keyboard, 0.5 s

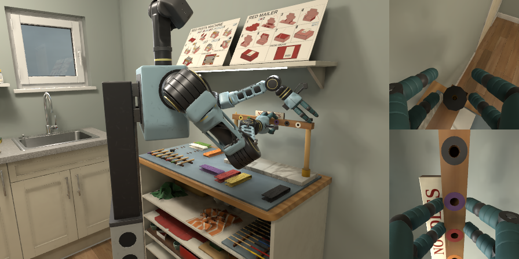R 373 221 1238, 70 -1 71, 1 100 1, 21, tips 19 -18 131, 19 19 131, -19 19 131, -19 -18 131. L 507 180 1117, 71 66 -24, -32 0 -95, 41, tips 19 29 131, 19 -28 131, -19 -28 131, -19 28 131. Base. Camera 1368, 0 20 98, 100 2 0

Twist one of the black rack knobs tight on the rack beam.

R> d1 s2 x15 L> r1 w4 q36 l1 x16 thumb 0 -8 -1 index 0 12 -2 middle 0 13 -3 ring 0 -13 -3
